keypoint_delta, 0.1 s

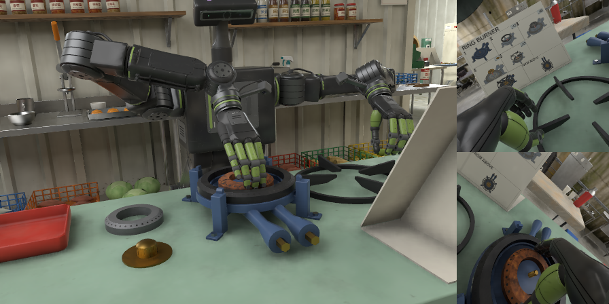R 27 251 781, 1 100 -2, 33 -2 -94, 96, tips 15 -16 121, 21 109 122, 4 109 124, -12 110 120, -28 107 100. L 368 250 929, -16 97 -21, -31 15 94, 32, tips 15 -23 124, 21 -71 125, 4 -70 125, -12 -71 121, -27 -73 110. Base. Camera 325, -1 25 97, 100 5 0

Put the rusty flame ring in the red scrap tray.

R500510500t500500500i500500500m500499500r500500500 L500500500t500500500i500499500m499499500r500499500l500500500 B500500500
